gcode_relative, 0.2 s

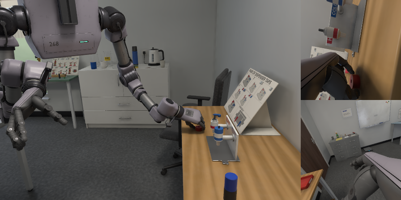R 455 -211 290, 68 29 -67, 38 -93 -2, 96, tips 15 -12 123, 26 105 124, 5 106 125, -16 106 122, -40 102 103. L 304 540 18, -15 65 -74, -91 -39 -16, 22, tips 15 -20 124, 23 -71 126, 5 -43 75, -11 -40 66, -27 -37 60. Base. Camera 1054 -288 525, -78 55 -30, 58 81 -5

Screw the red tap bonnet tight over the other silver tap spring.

T2 G91 G1 X0.0 Y0.0 Z0.0 A0.0 B0.0 C0.0 S15.2
T2 M100 (thumb) -0.4 -2.5 0.0
T2 M100 (index) -0.4 3.9 0.0
